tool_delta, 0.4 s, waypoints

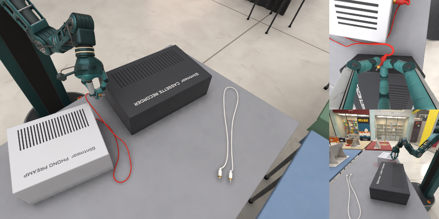R -221 609 543, 7 99 -7, -10 8 99, 4, tips 0 -18 152, 6 4 149, -6 3 149. Base. Camera 1563, 4 79 61, 100 -6 0

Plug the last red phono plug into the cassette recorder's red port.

R500499500500500500528t500535477i470482469m530482469 B422500500
